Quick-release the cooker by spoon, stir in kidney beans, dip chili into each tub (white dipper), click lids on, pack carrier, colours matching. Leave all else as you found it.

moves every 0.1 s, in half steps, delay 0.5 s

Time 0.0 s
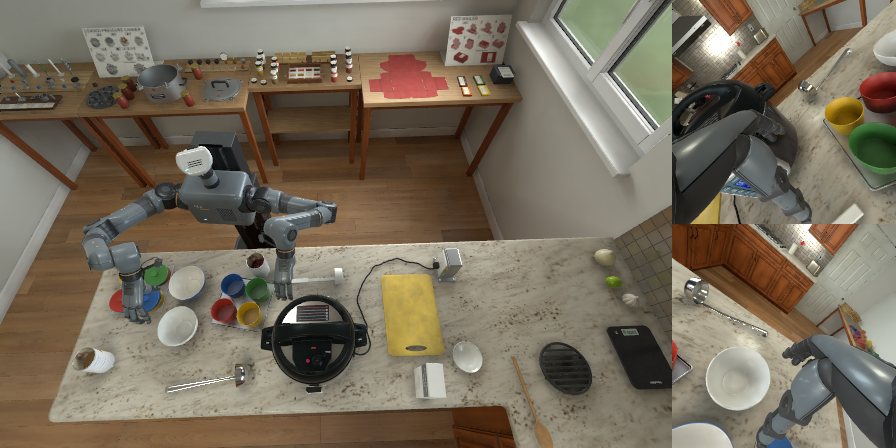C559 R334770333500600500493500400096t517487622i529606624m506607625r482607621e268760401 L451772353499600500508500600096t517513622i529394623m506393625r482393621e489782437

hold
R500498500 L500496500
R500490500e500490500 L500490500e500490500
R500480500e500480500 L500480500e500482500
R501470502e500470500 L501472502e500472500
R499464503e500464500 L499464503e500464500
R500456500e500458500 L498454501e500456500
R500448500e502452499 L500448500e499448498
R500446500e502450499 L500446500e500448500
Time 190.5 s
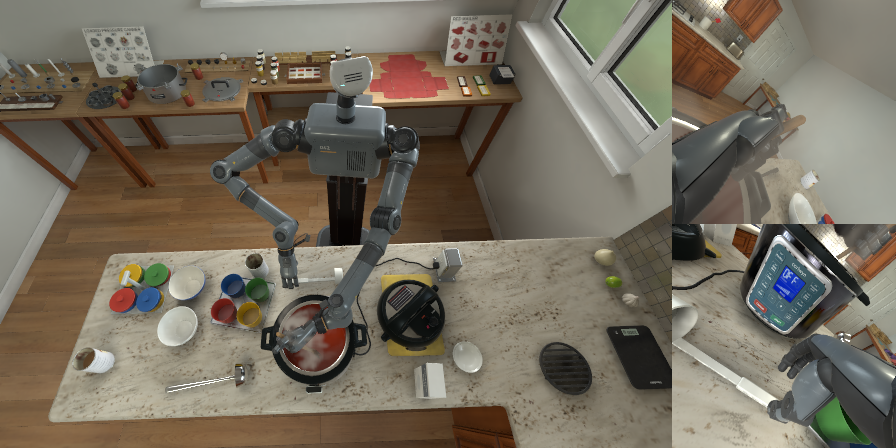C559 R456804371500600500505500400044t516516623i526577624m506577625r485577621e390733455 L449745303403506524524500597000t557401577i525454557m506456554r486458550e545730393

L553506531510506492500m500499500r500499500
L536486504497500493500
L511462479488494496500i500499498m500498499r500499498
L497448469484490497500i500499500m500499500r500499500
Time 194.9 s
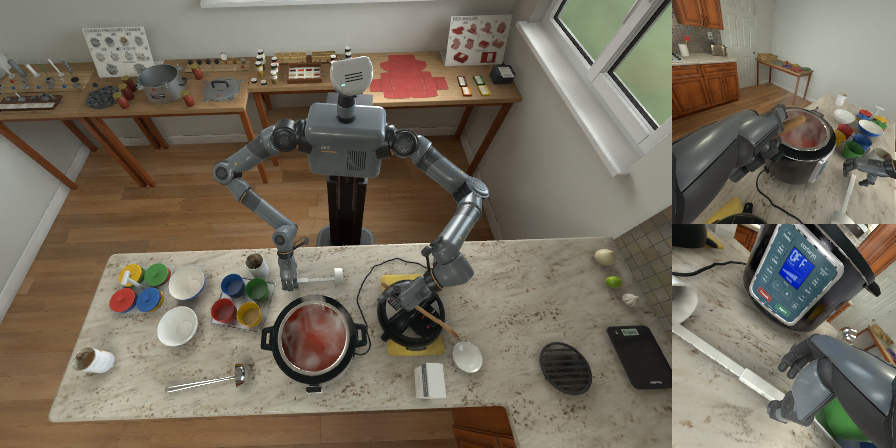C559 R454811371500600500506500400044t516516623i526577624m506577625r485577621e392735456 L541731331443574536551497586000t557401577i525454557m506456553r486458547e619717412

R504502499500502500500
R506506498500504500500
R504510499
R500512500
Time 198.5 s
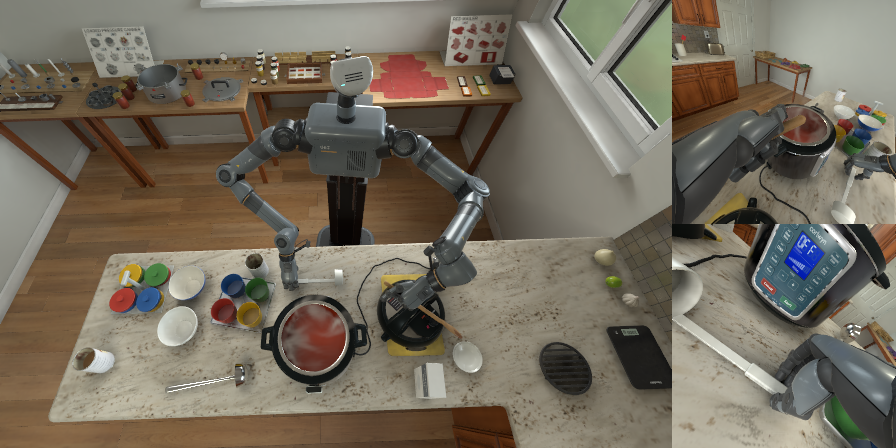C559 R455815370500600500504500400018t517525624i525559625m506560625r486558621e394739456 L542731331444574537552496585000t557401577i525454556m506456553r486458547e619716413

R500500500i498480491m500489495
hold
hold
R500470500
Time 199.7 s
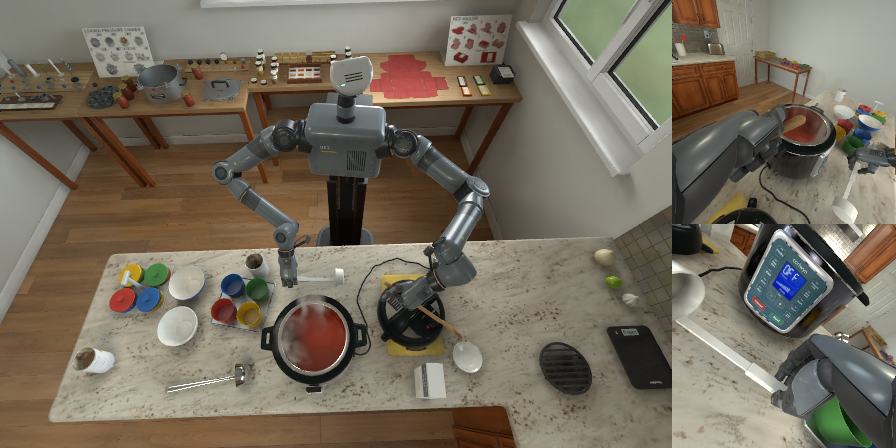C559 R455803369497600497505497400014t517529623i525559625m506559624r486558621e391735455 L542731331444574537552496585000t557401577i525454556m506456553r486458547e619716413

R516402464481488518500
R516400464481488518500
R515400466482488520500
R516400468481488522500
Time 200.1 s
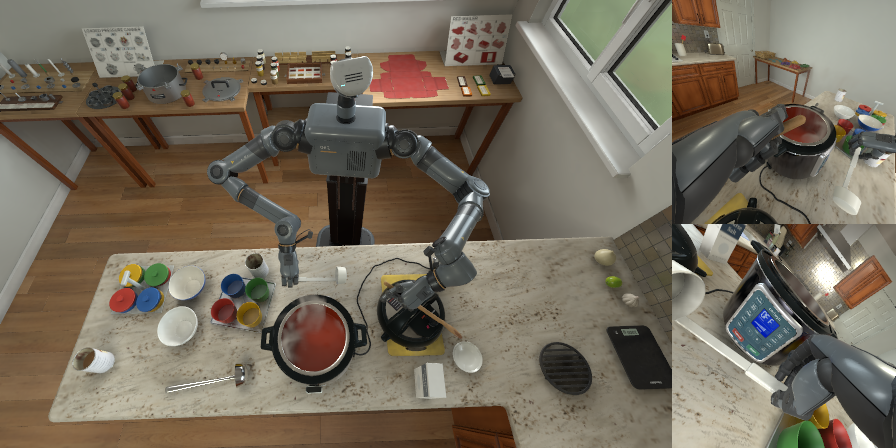C559 R458781360487598485514487402014t517529623i525559625m506559624r486558621e390729449 L542731331444574537552496585000t557401577i525454556m506456553r486458547e619717413

R518402470481488522500e511466462
R518402470481488522500
R517400470479488525500
R517402472479488525500
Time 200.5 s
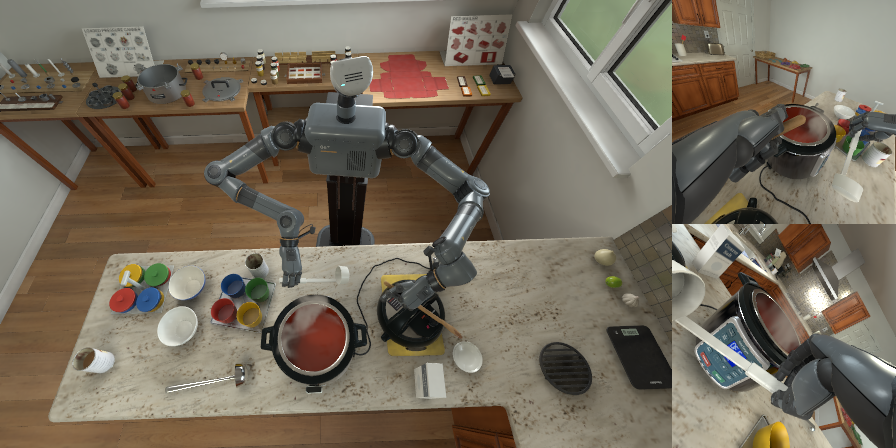C559 R460760351476592470526476406014t517529623i525559625m506559624r486558621e391723442 L542731331444574537552496585000t557401577i525454556m506456553r486458547e619716413

R517406472480488527500
R518414470480488527500e516464468
R518424470482486526500
R516434468484484525500
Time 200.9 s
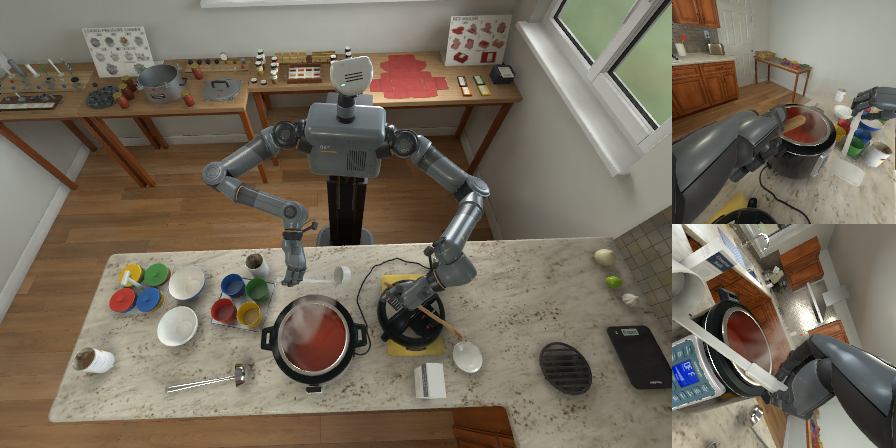C559 R464739344464581455539469413014t517529623i525559625m506559624r486558621e394716434 L542731331444574537552496585000t557401577i525454556m506456553r486458547e619716413

R516444468485484527500
R515456466485482527500
R514466465485480527500
R514476463487480526500
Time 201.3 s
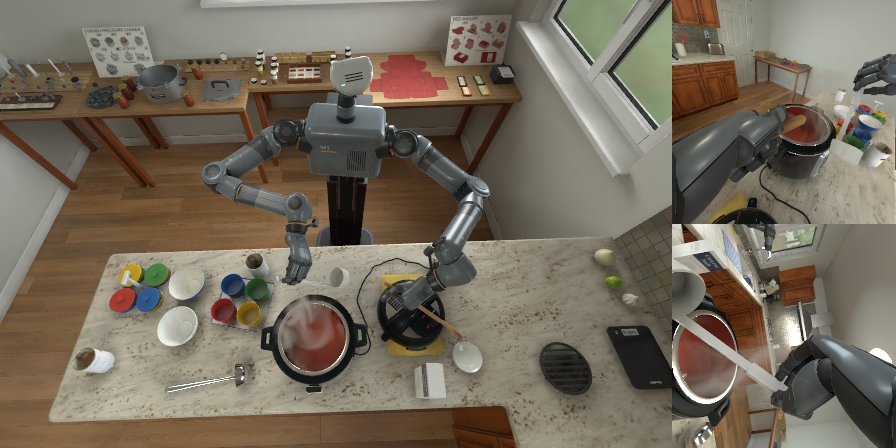C559 R467719337454565440553466423014t517529623i525559625m506559624r486558621e397709426 L542732331444574537552496585000t557401577i525454556m506456553r486458547e619716413

R514486463487480528500
R513496461490480530500
R512500459490478530500
R512504459491478527500
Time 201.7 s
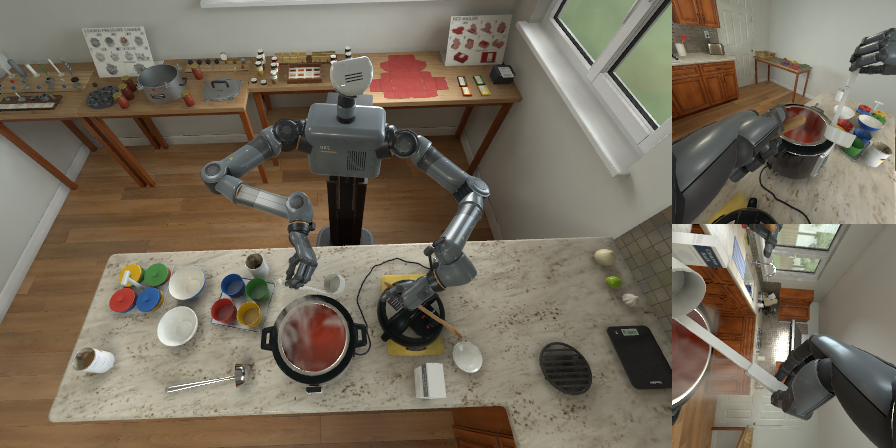C559 R470707329451548427569471434014t517529623i525559625m506559624r486558621e399704422 L542731331444574537552496585000t557401577i525454556m506456553r486458547e619717413

R510508460491478527500
R510506460492478529500i498479490
R511508462492478529500
R509518469492482524500
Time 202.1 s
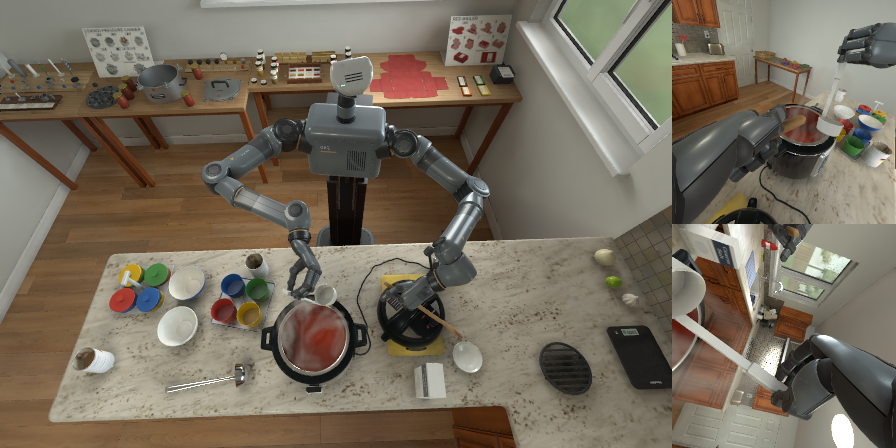C559 R473704320454531417583482448014t517529623i525559625m506559624r486558621e401702421 L542731331444574537552496585000t557401577i525454556m506456553r486458547e619717413

R506536476493486520500
R503564490496490512500e501532502
R498592505
R496604512
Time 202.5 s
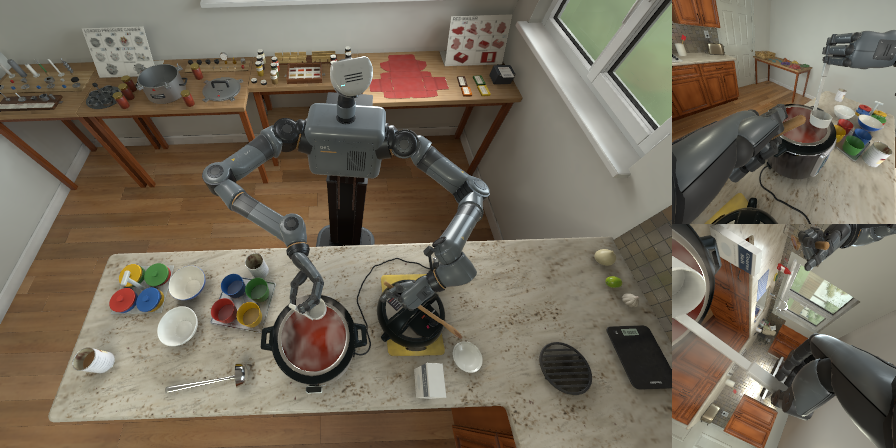C559 R476704310464517408593498463014t517529623i525559625m506559624r486558621e403701419 L542731331444574537552496585000t557401577i525454556m506456553r486458547e619717413

R495606515500500500500
R496598512
R497590510
R500574506
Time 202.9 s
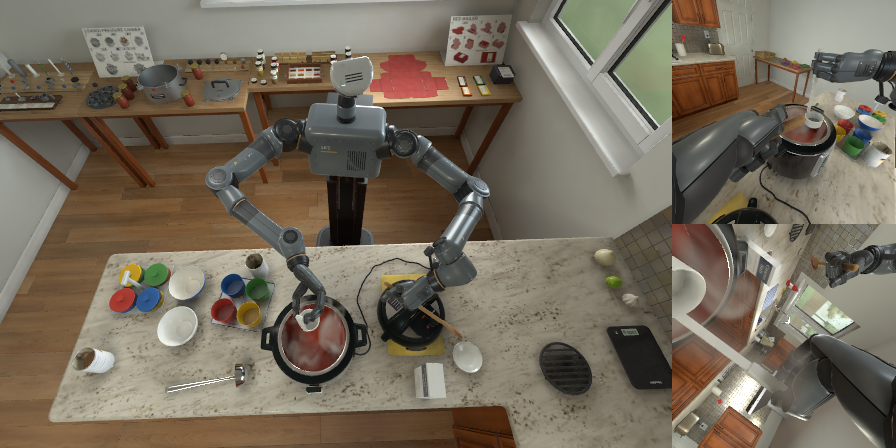C559 R478715306471509405596509472014t517529623i525559625m506559624r486558621e404705418 L542731331444574537552496585000t557401577i525454556m506456553r486458547e619717413

R499556503e510534509
R498532501e504514505
Re501504502
hold
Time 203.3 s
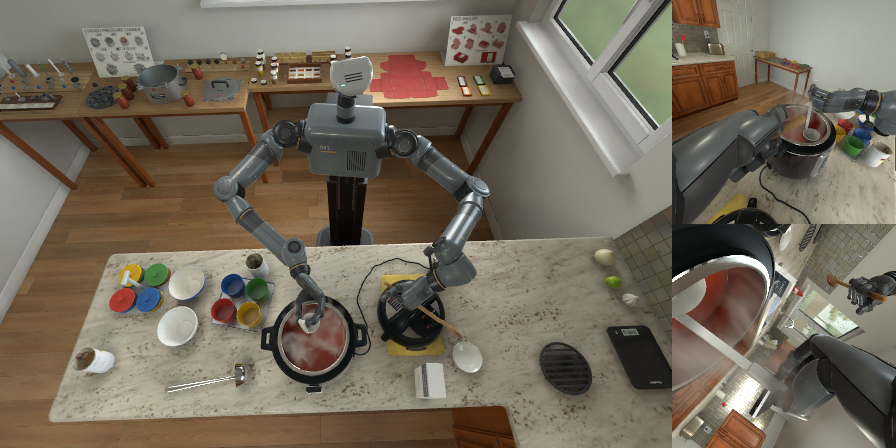C559 R477736309471509405596509472014t517529623i525559625m506559624r486558621e404721421 L542731331444574537552496585000t557401577i525454556m506456553r486458547e619717413

hold
R501498502
hold
hold
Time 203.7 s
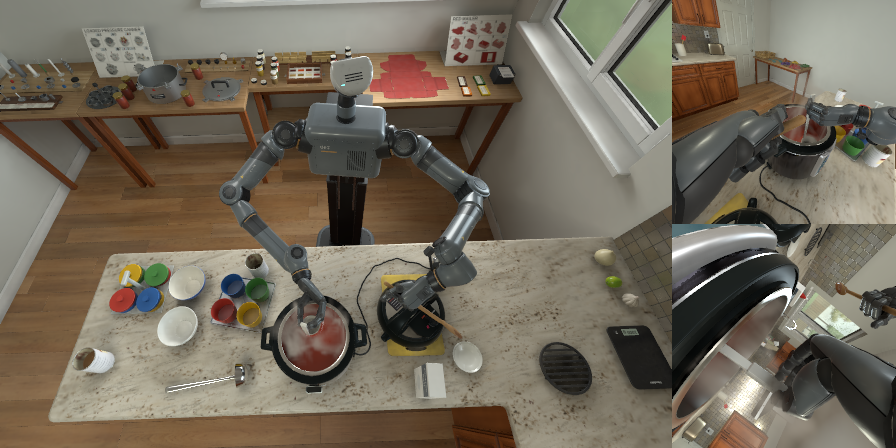C559 R477747309471509405596508472014t517529623i525559624m506559624r486558621e406730424 L542731331444574537552496585000t557401577i525454556m506456553r486458547e619716413

hold
hold
R500500500
R500504500
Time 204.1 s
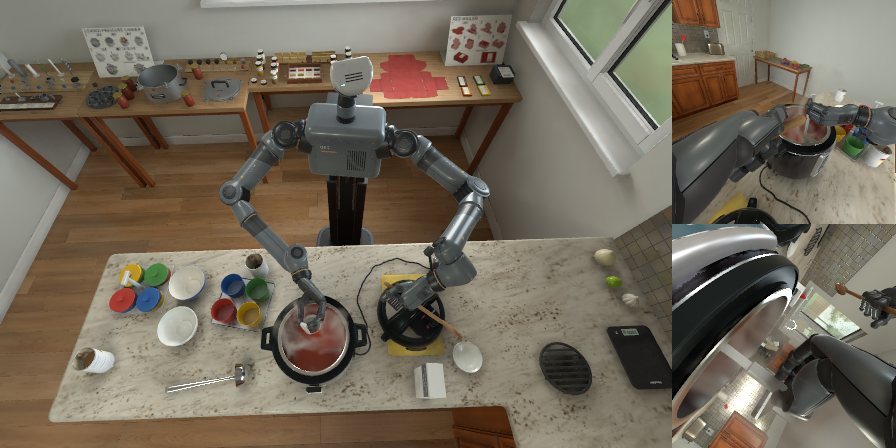C559 R477747309471509405596508472014t517529623i525559624m506559624r486558621e406730424 L542731331444574537552496585000t557401577i525454556m506456553r486458547e619716413

R500506500
R500508500
R500508500
R501508502
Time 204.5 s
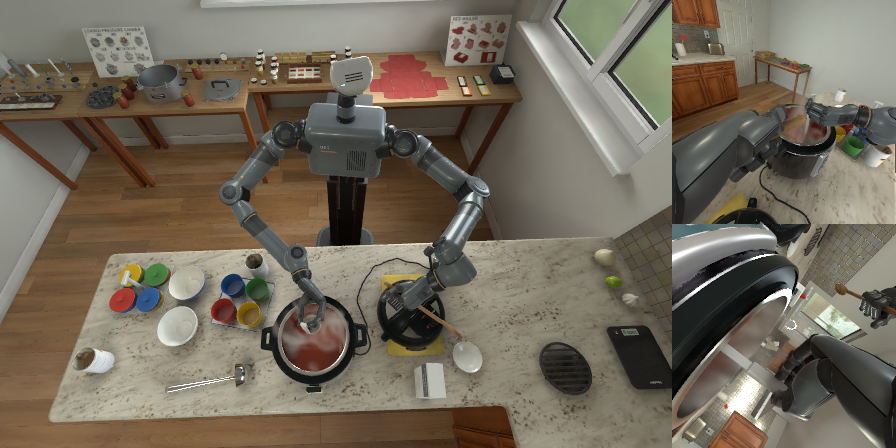C559 R477747309471509405596508472014t517529623i525559624m506559624r486558621e406730424 L542731331444574537552496585000t557401577i525454556m506456553r486458547e619716413

R501508502
R498508501
R498506501
R500506500
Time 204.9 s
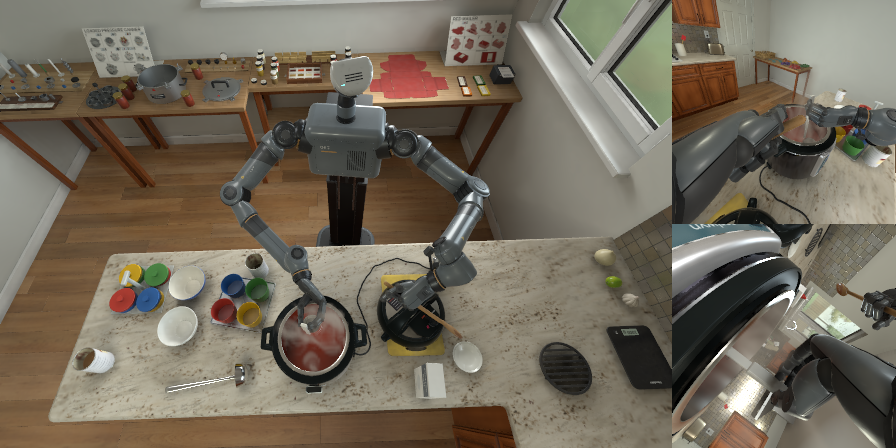C559 R477748309471509405596509472014t517529623i525559624m506559624r486558621e407731424 L542731331444574537552496585000t557401577i525454556m506456553r486458547e619716413

R501508502
R501508502501500502500
R500508500
R500508500
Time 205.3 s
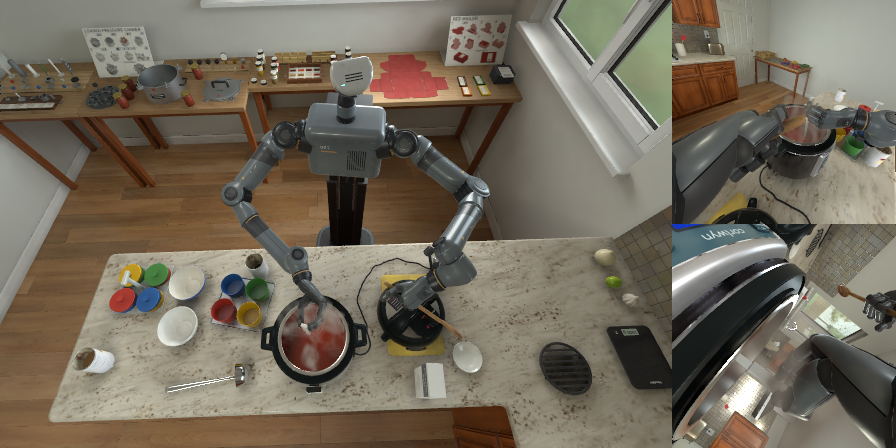C559 R477750309471509405596508472014t517529623i525559624m506559624r486558621e407732424 L542731331444574537552496585000t557401577i525454556m506456553r486458547e619716413

R500508500
R498510501
R500500500
hold
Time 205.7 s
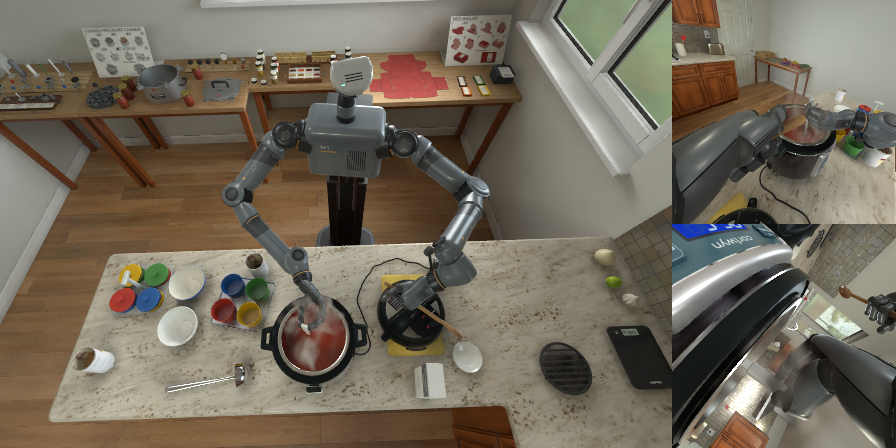C559 R477751309471509405596509472014t517529623i525559624m506559624r486558621e408733425 L542731331444574537552496585000t557401577i525454556m506456553r486458547e619716413

R500498500
hold
hold
hold
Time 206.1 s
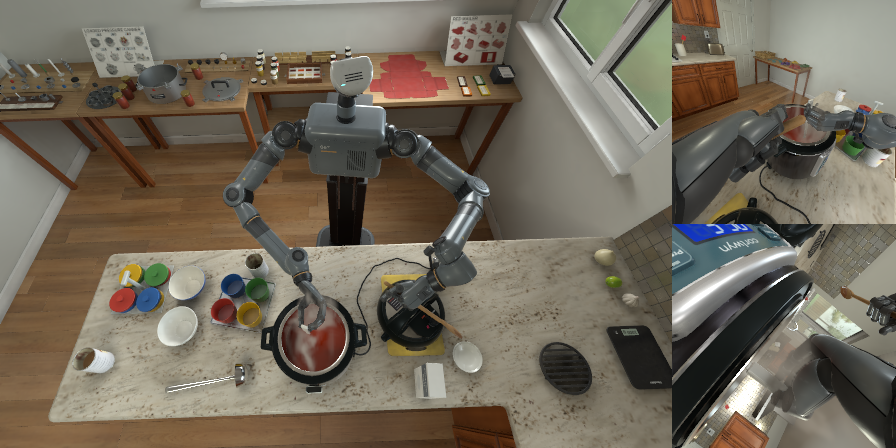C559 R477752309471508405596509472014t517529623i525559624m506559625r486558620e408734425 L542731331444574537552496585000t557401577i525454556m506456553r486458547e619716413

hold
hold
hold
hold
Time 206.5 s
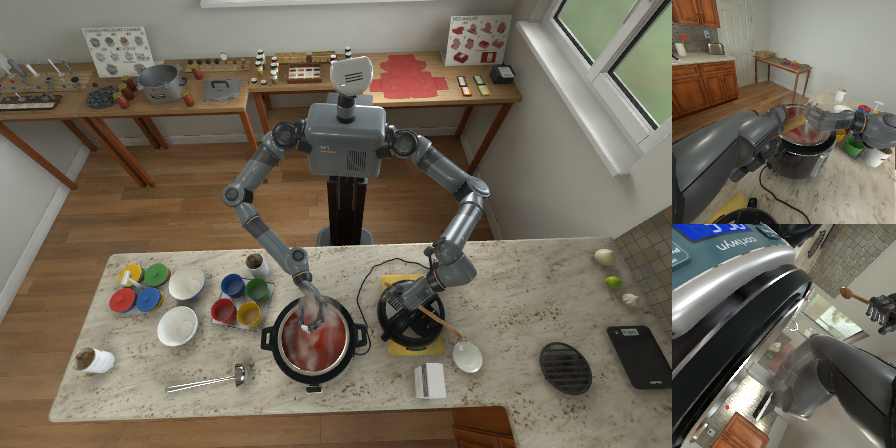C559 R477752309471509405596509472014t517529623i525559624m506559625r486558620e408733425 L542731331444574537552496585000t557401577i525454556m506456553r486458547e619716413

hold
hold
hold
R503494490506500500500
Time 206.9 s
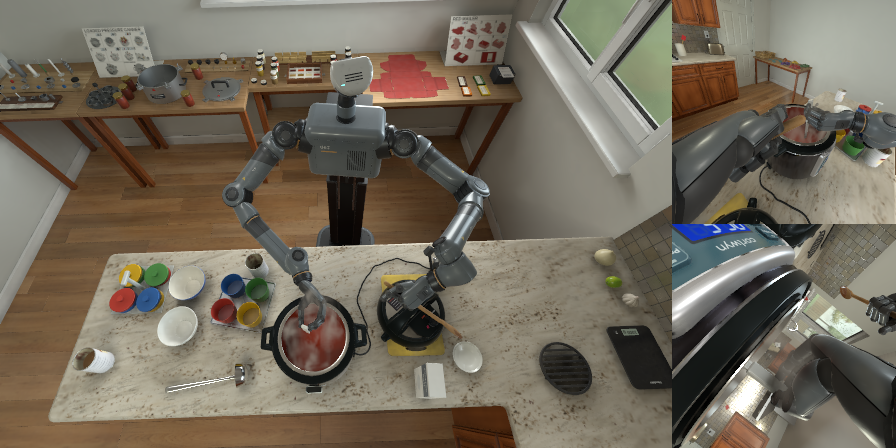C559 R477752309471509405596509472014t517529623i525559624m506559625r486558620e408733425 L542731331444574537552496585000t557401577i525454556m506456553r486458547e619716413

R508488476513498501500
R512482457523498504500
R515480445532500505500
R515476439534500506500
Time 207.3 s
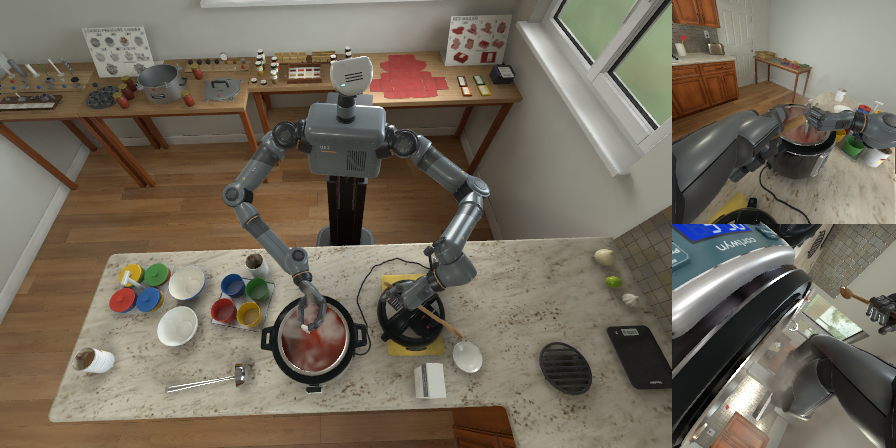C559 R477752309471509405596509472014t517529623i525559624m506559625r486558620e408733425 L542731331444574537552496585000t557401577i525454556m506456553r486458547e619716413

R515476443534500506500t505536485i498478490r500497499
R511472455528500506500
R508468469519500504500
R501468487511500500500
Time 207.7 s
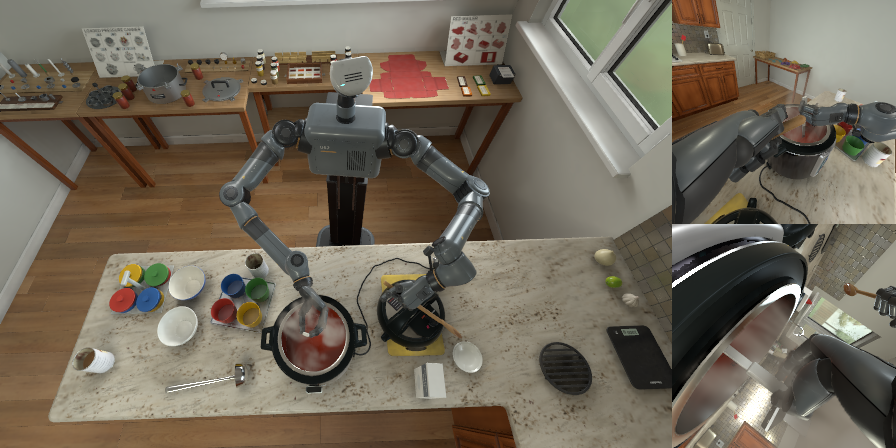C559 R478750303472520406596514474014t517529623i525559624m506559625r486557620e409725418 L542731331445574537552496585000t557401577i525454556m506456553r486458547e619716413

R499468498
R499468503
R501466502
R501466502
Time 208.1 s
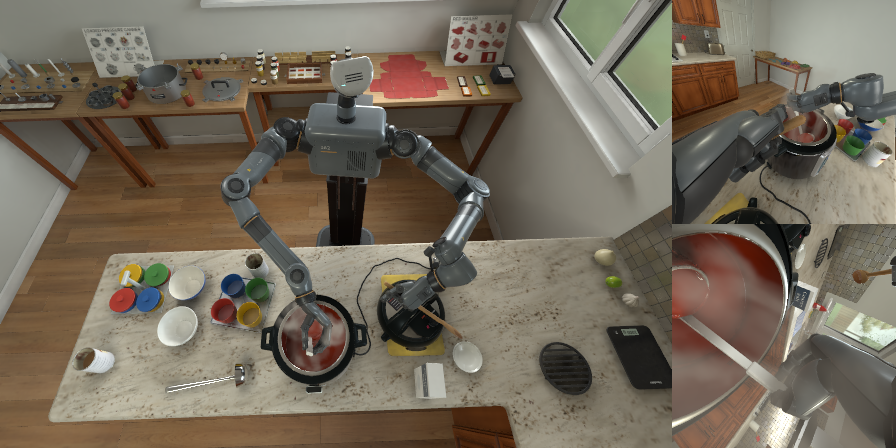C559 R481746292470538413595525478014t517529623i525559625m506559625r487557620e419701406 L542732331444574537552496585000t557401577i525454556m506456553r486458547e619716413

R501468502
R501468502
R501466502
R498462507496500500500
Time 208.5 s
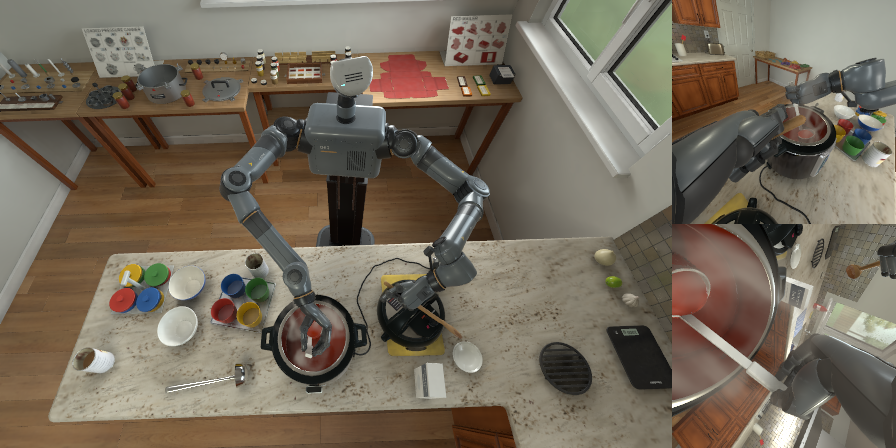C559 R481739291470541414595525479014t518529623i525559625m506559625r487557620e421692405 L542731331444574537552496585000t557401577i525454556m506456553r486458547e619716413

R497454514489502498500
R492450524481502496500
R492442529474500495500
R491438531472500494500
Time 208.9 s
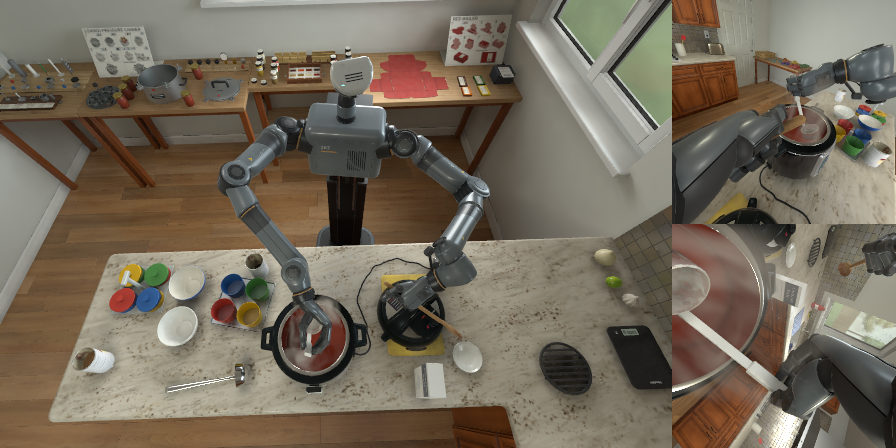C559 R481732291470541414595525479014t517529623i525559625m506559625r487557620e422686406 L542731331444574537552496585000t557401577i525454556m506456553r486458547e619716413

R491438531470500494500t503535485i498477489m500488494r500498500
R494446528474500495500
R493456522479500495500
R496466517484500497500e485514512
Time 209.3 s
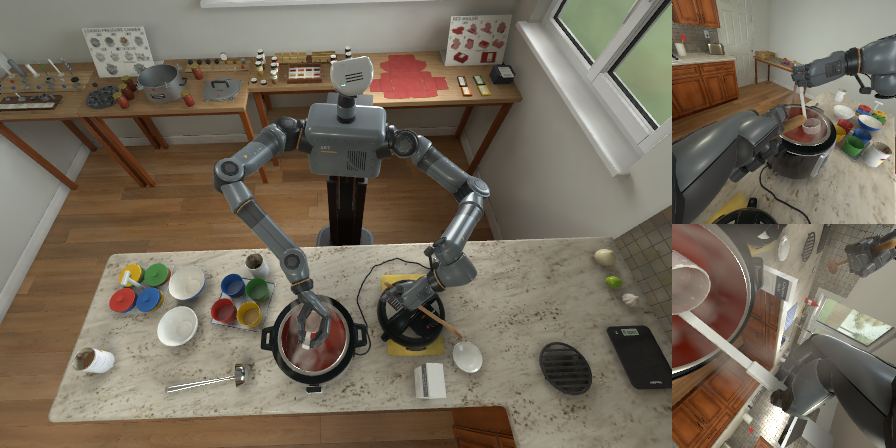C559 R480722294470533410595521476014t517529623i525559625m506559625r487557620e417686408 L542731331444574537552496585000t557401577i525454556m506456553r486458547e619716413

R498478511489500498500r500496499e490510508
R498488505493500498500e495506504
hold
R500500500
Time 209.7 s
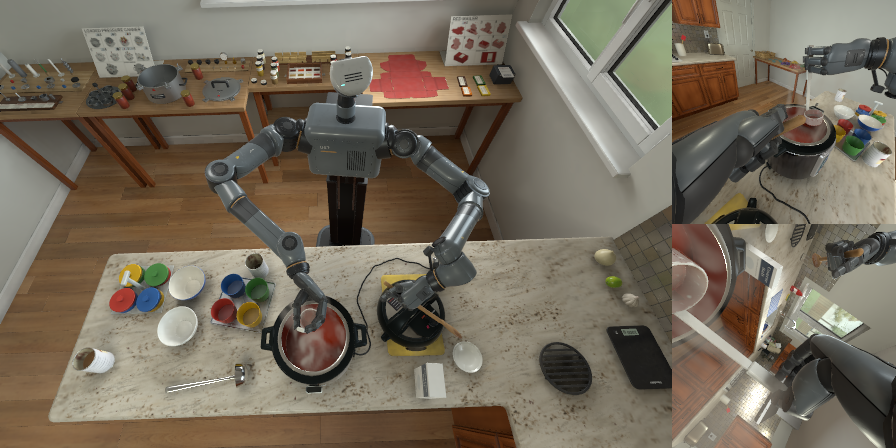C559 R479709300471516405596512473013t517529623i525559625m506559625r486558621e408693414 L542731331444574537552496585000t557401577i525454556m506456553r486458547e619716413

hold
hold
hold
hold
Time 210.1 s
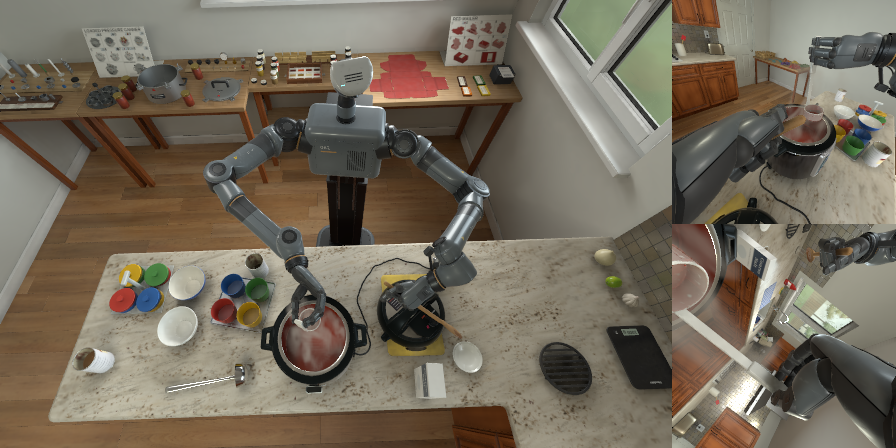C559 R478705302472509405596508472013t517529623i525559625m506559625r486557621e406695416 L542731331444574537552496585000t557401577i525454556m506456553r486458547e619717413

hold
R506538483510502505500
R509576462522502507500
R512592453527502509500
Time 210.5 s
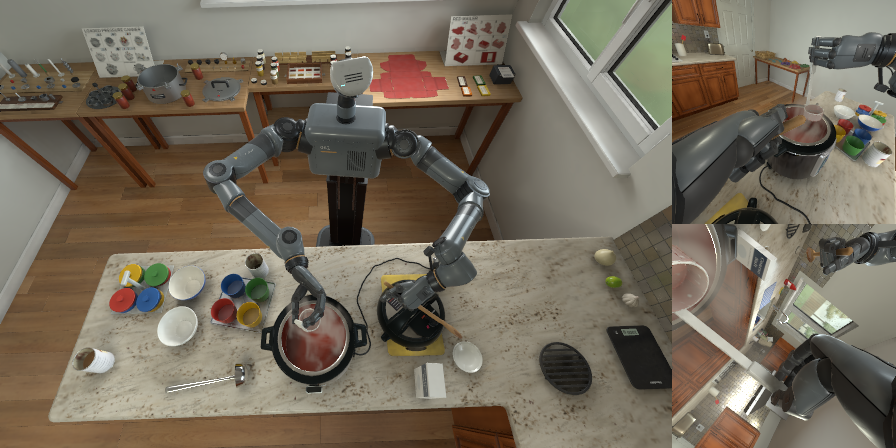C559 R478705302472509405596508472013t517529623i525559625m506559625r486557621e406695416 L542731331444574537552496585000t557401577i525454556m506456553r486458547e619717413

R514592452527504509500
R513590456526504507500
R511586462524504508500
R506574476517502506500
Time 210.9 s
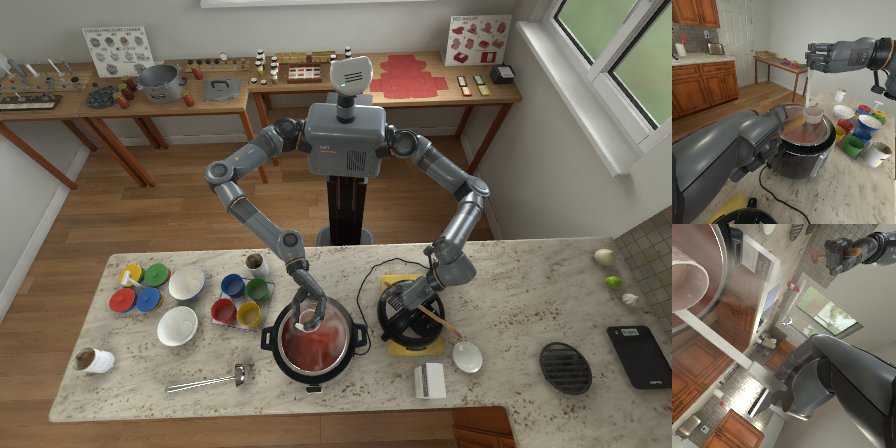C559 R479710300471513405595512472013t517529623i525559625m506559625r486557621e407695414 L542731331445574537552496585000t557401577i525454556m506456553r486458547e619717413

R503562490511500502500
R500556500507500502500
R498554505504500500500
R498552505e504524499
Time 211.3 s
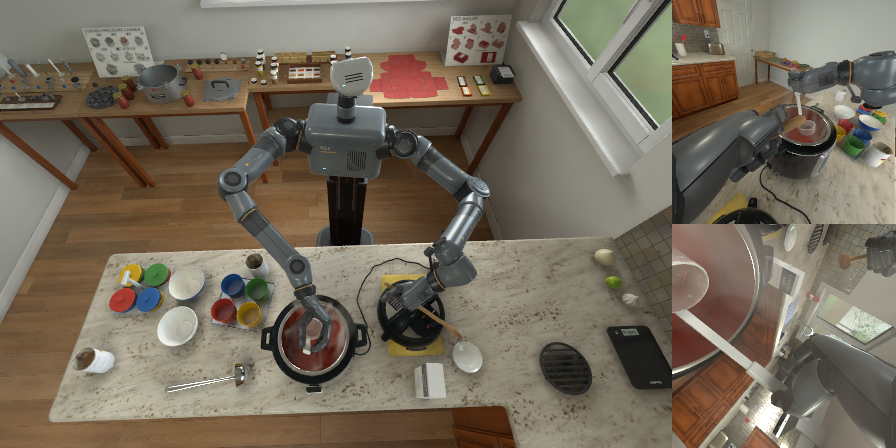C559 R481731289467530410594523473013t517529623i525559625m506559625r486557621e418695407 L542732331444574537552496585000t557401577i525454556m506456553r486458547e619717413

R500548504503500501500e506526498
R502538499503500501500e509524496
R502528495
R503514490
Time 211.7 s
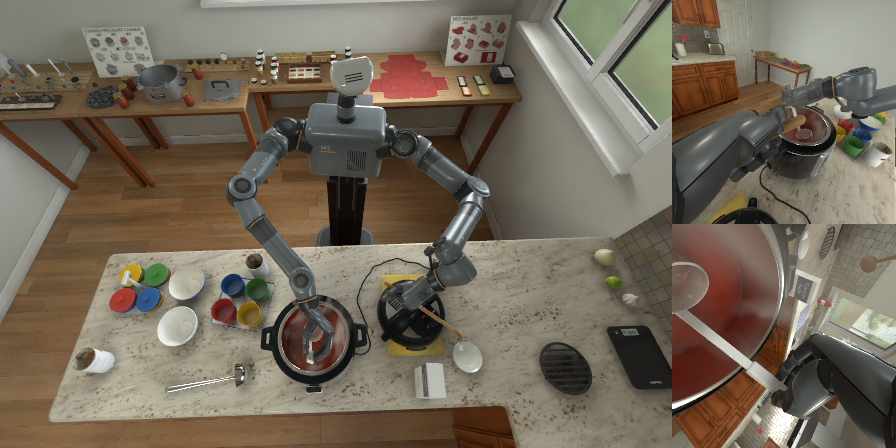C559 R482745287466536413593527474013t517529623i525559625m506559625r487557621e424698403 L542731331444574537552496585000t557401577i525454556m506456553r486458547e619717413

R502504489
R503498486497500499500
R501496487495500498500
R502496489493500498500
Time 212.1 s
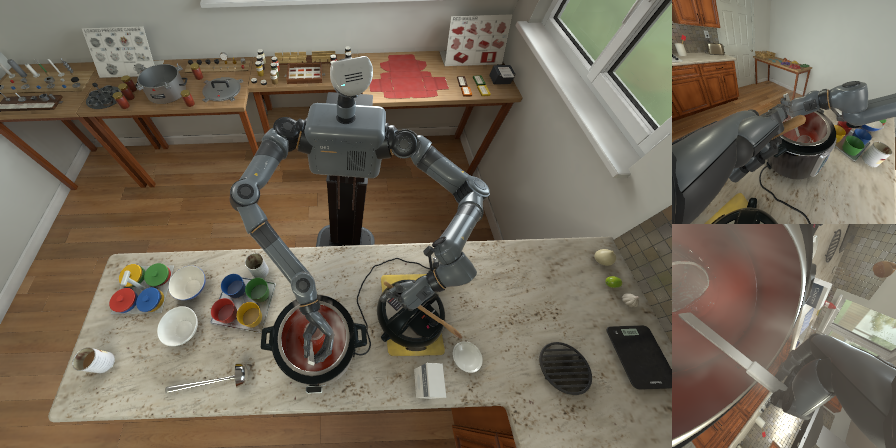C559 R481754287465537414593528475013t517529623i525559625m506559625r486557621e426704403 L542731331444574537552496585000t557401577i525454556m506456553r486458547e619716413

R502494489493500498500
R502494489493500498500
R502494489493500498500
R502498493
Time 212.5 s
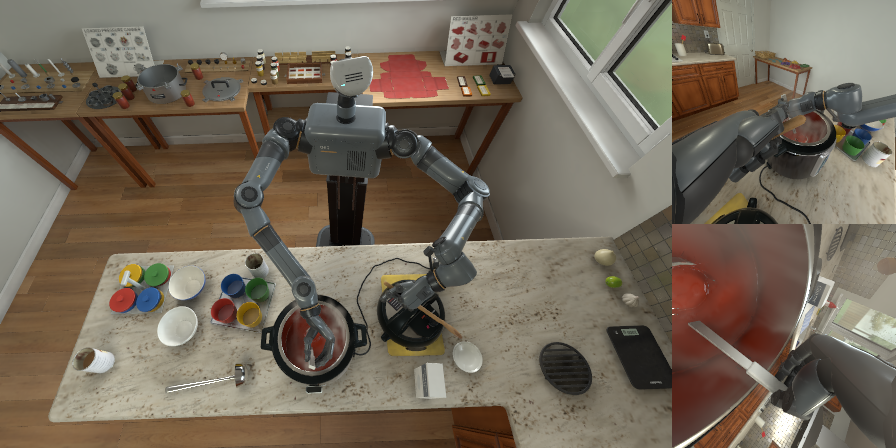C559 R482755284466536413593527474013t517529623i525559625m506559625r486557621e428706402 L542731331444574537552496585000t557401577i525454556m506456553r486458547e619716413

hold
hold
hold
hold
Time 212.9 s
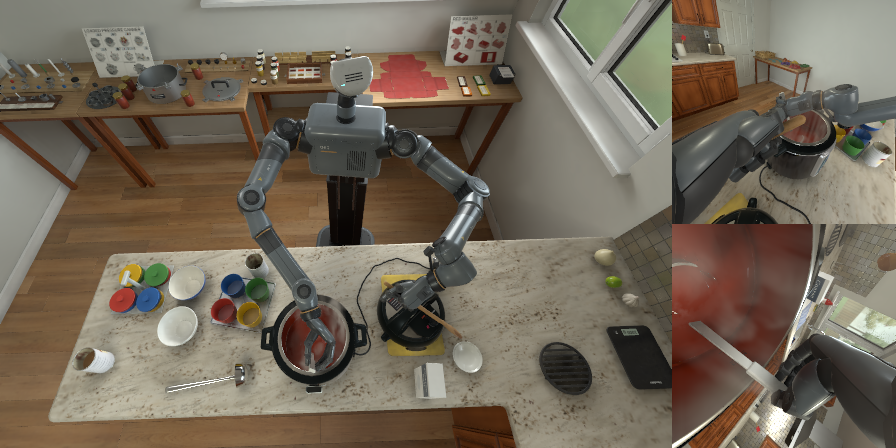C559 R483754282466532411593524473013t517529623i525559625m506559625r486557621e430711402 L542731331444574537552496585000t557401577i525454556m506456553r486458547e619716413

hold
hold
hold
hold
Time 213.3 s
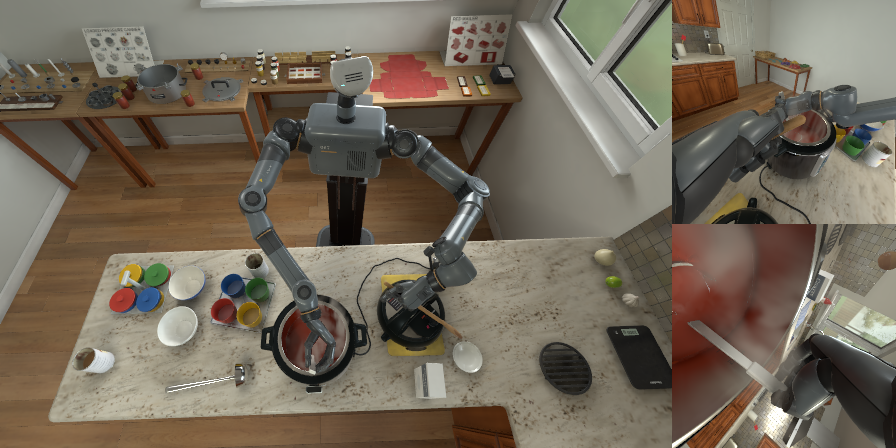C559 R483754281466531411593524473013t517529623i525559625m506559625r487557621e431712402 L542731331444574537552496585000t557401577i525454556m506456553r486458547e619716413

hold
hold
hold
hold
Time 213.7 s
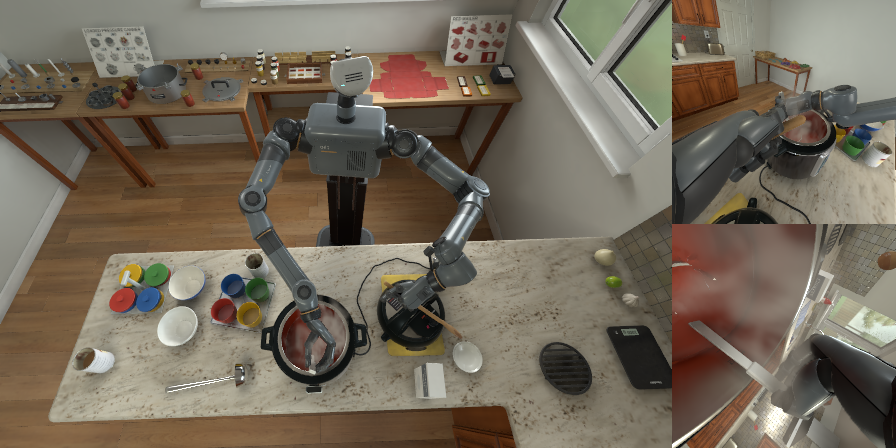C559 R483754281466531411593524473013t517529623i525559625m506559625r487557621e431712402 L542731331444574537552496585000t557401577i525454556m506456553r486458547e619716413

hold
hold
hold
hold
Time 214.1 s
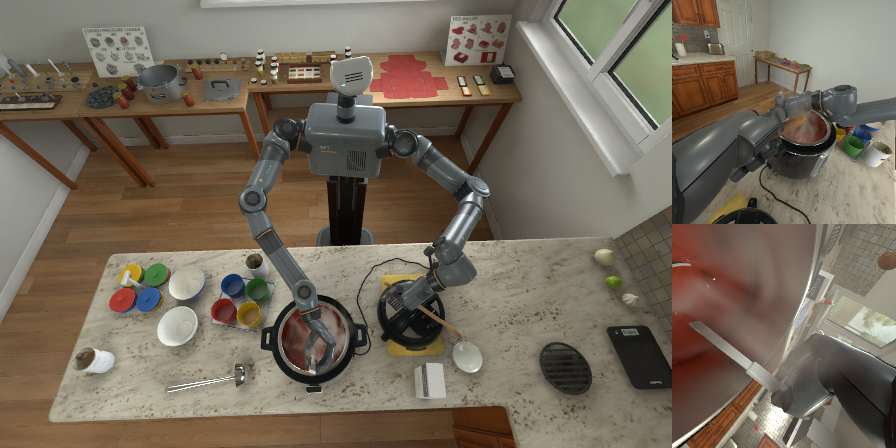C559 R483754281466531411593524473013t517529623i525559625m506559625r487557621e431712402 L542731331444574537552496585000t557401577i525454556m506456553r486458547e619716413

hold
hold
hold
hold
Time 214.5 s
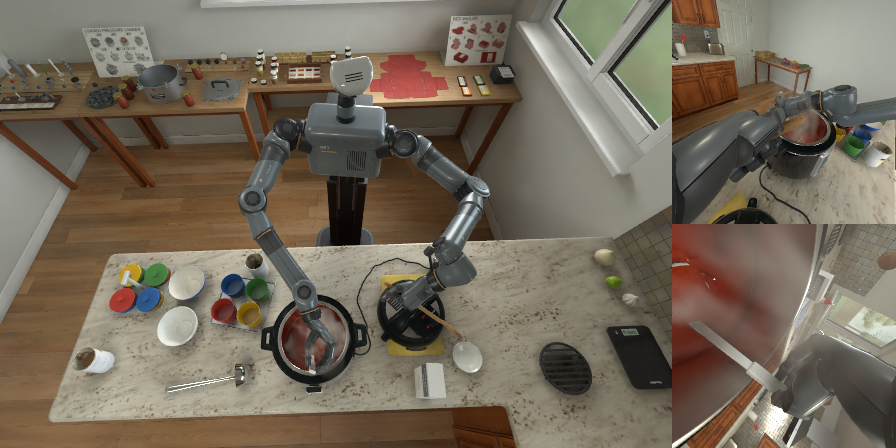C559 R483754281466531411593524473013t517529623i525559625m506559625r487557621e431712402 L542731331444574537552496585000t557401577i525454556m506456553r486458547e619716413

hold
Rt505535486r500495498
hold
hold
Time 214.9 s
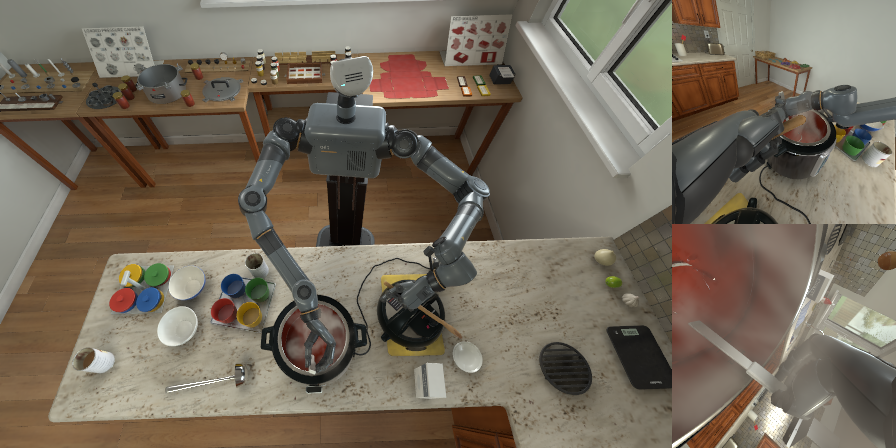C559 R483754281466531411593524473013t517529623i525559625m506559625r487557621e431712402 L542731331444574537552496585000t557401577i525454556m506456553r486458547e619716413

hold
Rr500497499
hold
hold
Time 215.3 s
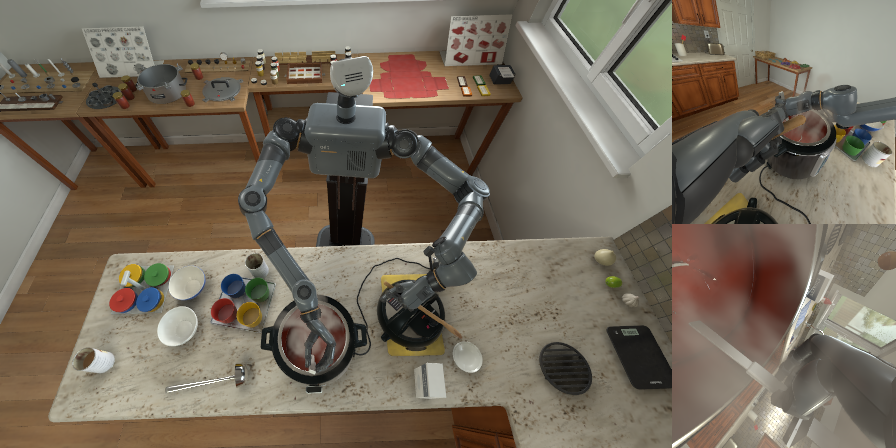C559 R483754281466531411593524473014t517529623i525559625m506558625r487557621e431712402 L542731331444574537552496585000t557401577i525454556m506456553r486458547e619716413

hold
hold
hold
hold
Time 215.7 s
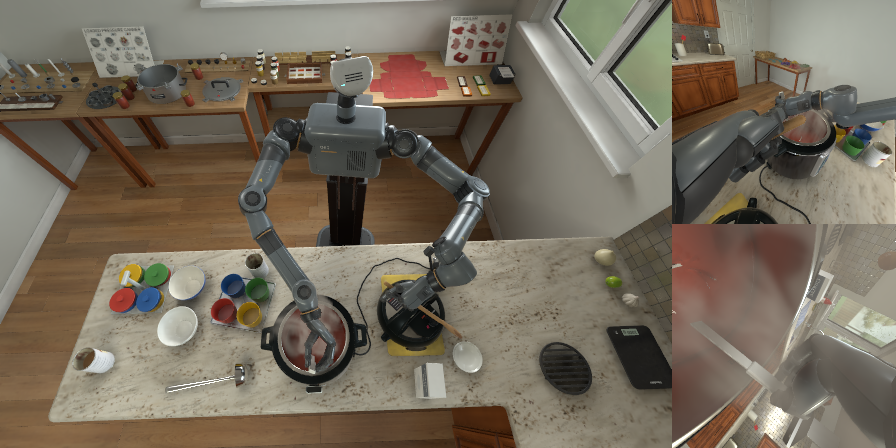C559 R483754281466531411593524473014t517528624i525559625m506558624r487557620e431712402 L542731331444574537552496585000t557401577i525454556m506456553r486458547e619716413

hold
hold
hold
hold
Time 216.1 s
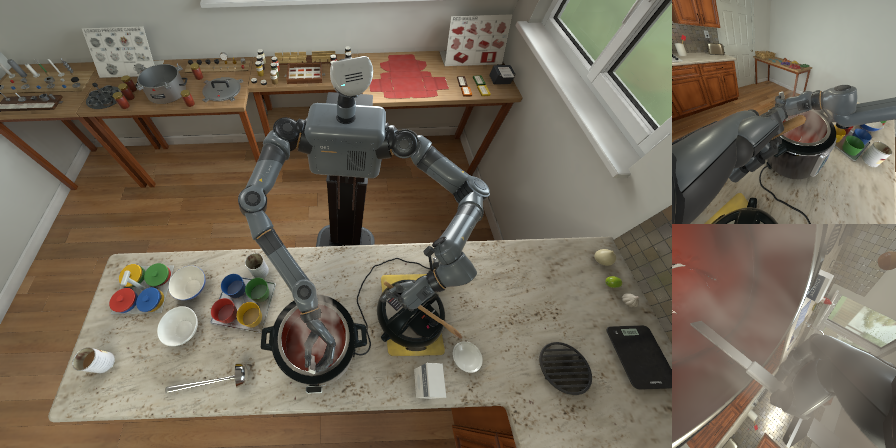C559 R483754281466531411593524473014t517528624i525559625m506558624r487557620e431712402 L542731331444574537552496585000t557401577i525454556m506456553r486458547e619716413

hold
hold
hold
hold
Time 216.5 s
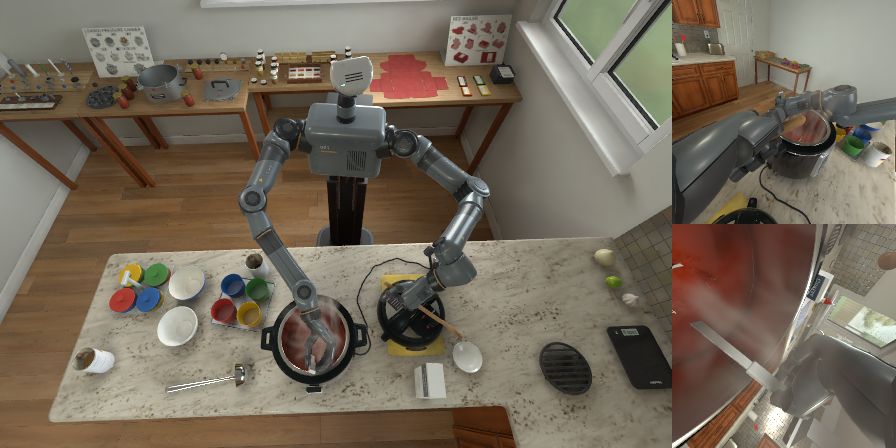C559 R483754281466531411593524473014t517528624i525559625m506558624r487557620e431712402 L542731331444574537552496585000t557401577i525454556m506456553r486458547e619716413

hold
hold
hold
hold
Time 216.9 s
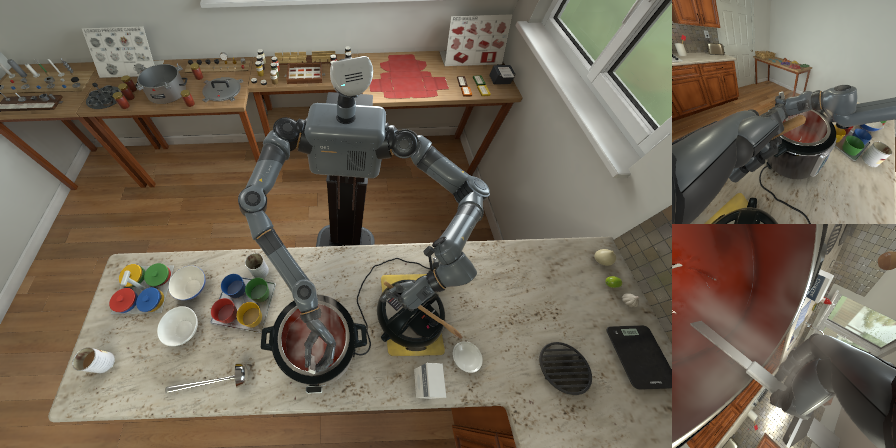C559 R483754281466531411593524473014t517528624i525559625m506558624r487557620e431712402 L542731331444574537552496585000t557401577i525454556m506456553r486458547e619716413

Rt503535485
hold
hold
hold
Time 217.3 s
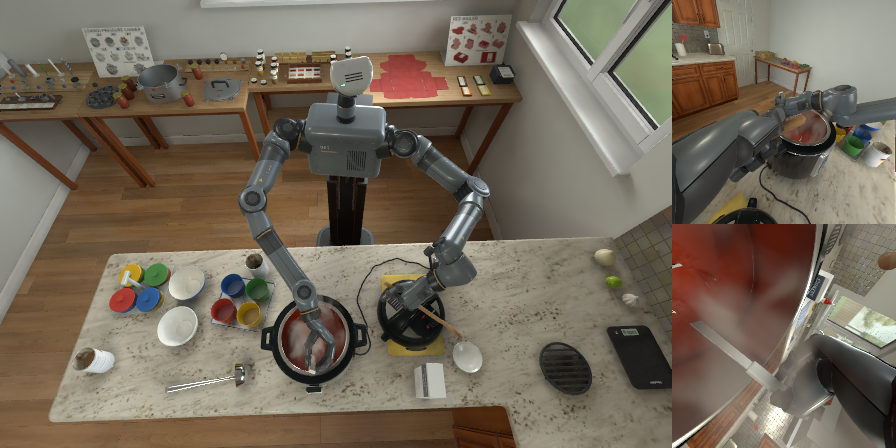C559 R483754281466531411593524473014t517528624i525559625m506558624r487557620e431712402 L542731331444574537552496585000t557401577i525454556m506456553r486458547e619716413

hold
hold
hold
hold
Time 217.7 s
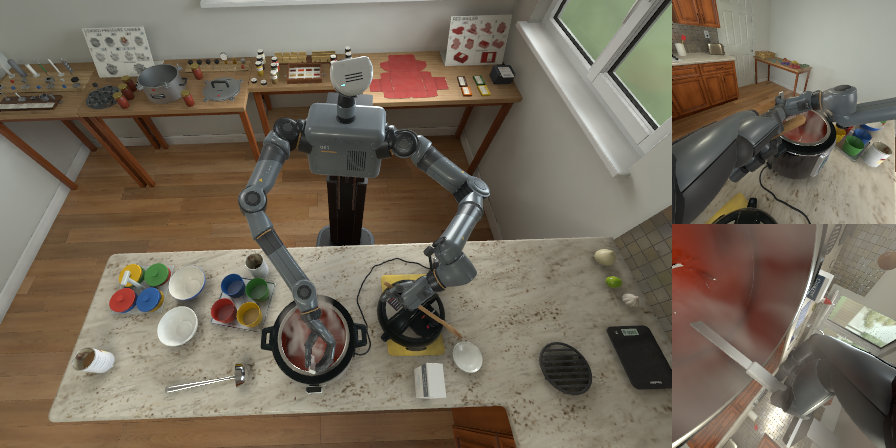C559 R483754281466531411593524473014t517528624i525559625m506558624r487557620e431712402 L542731331444574537552496585000t557401577i525454556m506456553r486458547e619716413

hold
hold
hold
hold
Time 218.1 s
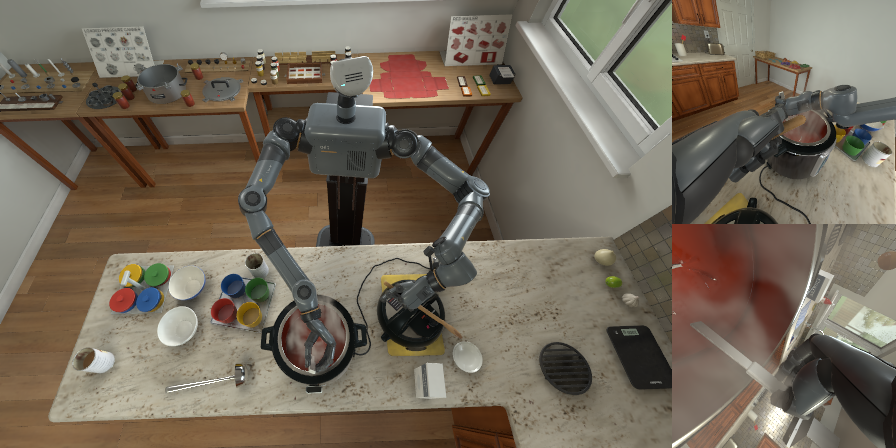C559 R483754281466531411593524473014t517528624i525559625m506558624r487557620e431712402 L542731331444574537552496585000t557401577i525454556m506456553r486458547e619716413

hold
hold
hold
hold
